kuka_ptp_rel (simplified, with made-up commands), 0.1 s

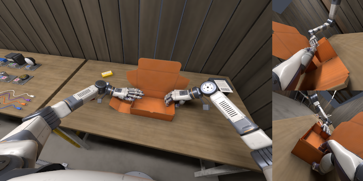R joints 40 38 -43 86 97 -71 -64, 532 -134 39, 1 24 -97, 3 97 24, 27, tips 15 25 123, 21 66 125, 4 67 124, -12 67 121, -28 90 109. L joints 42 39 -56 70 134 -64 -93, 535 117 8, -2 -59 -81, -5 81 -59, 27, tips 49 -105 75, 26 -141 101, 4 -153 102, -18 -145 97, -40 -123 85. Torso joints 681. Base. Camera 124 13 591, 66 11 -74, 17 -99 0

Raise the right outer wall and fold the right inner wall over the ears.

R: PTP_REL {A1 1.52, A2 -0.46, A3 -1.89, A4 0.43, A5 -3.05, A6 -0.93, A7 2.62}
R: GRIP(15.5)
R: SET_thumb({thumb_x 0.0, thumb_y 2.3, thumb_z -0.2})
R: SET_index({index_x 0.1, index_y -1.9, index_z 0.1})
R: SET_middle({middle_x 0.0, middle_y -2.0, middle_z -0.4})
L: PTP_REL {A1 0.03, A2 -0.04, A3 -0.01, A4 -0.07, A5 -0.01, A6 -0.02, A7 0.01}
L: GRIP(27.7)
L: SET_little({little_x 0.1, little_y -3.4, little_z -3.3})
